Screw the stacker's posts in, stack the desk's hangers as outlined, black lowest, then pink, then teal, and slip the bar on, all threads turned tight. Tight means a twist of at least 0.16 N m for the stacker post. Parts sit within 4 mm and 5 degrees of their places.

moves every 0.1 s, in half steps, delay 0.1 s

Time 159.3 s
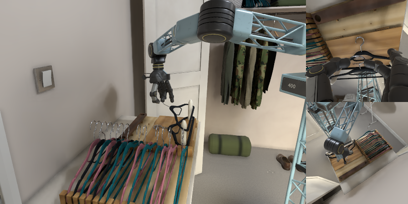C518 R509596535505599486549510587035t500470658i530596676m500529660r470595676e553495443

hold
hold
hold
R500500500
hold
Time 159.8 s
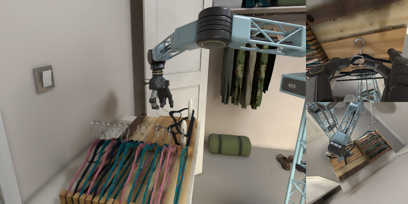C518 R509601535505599487549508587035t500470658i530596676m500529660r470595676e552500443

R498522500
R496564501504500499500e494540501
R494592501508502501500e493556495
R494590501511502502500e496558486
R494570501513502504500e499550480
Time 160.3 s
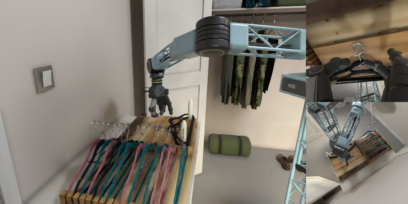C518 R507615536505599491550506587035t500470658i530596676m500528660r470595676e551507443

R496558499513502504500e502544473
R498540498509502505500
R500518498505500503500
hold
hold
